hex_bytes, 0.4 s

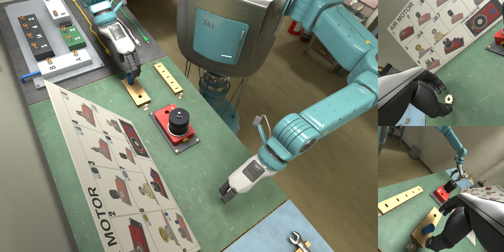R -158 525 564, 0 100 0, 64 0 -77, 69, tips 15 5 124, 22 88 126, 4 89 126. L 163 582 185, 0 100 0, 77 0 64, 34, tips 15 -22 125, 24 -71 126, 6 -72 125. Base. Camera 621, 6 84 54, 100 -8 0

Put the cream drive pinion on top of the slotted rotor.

8008008008008008004888008008008008008008008008007FC800850800800800A43800800800800800800800800800800800800
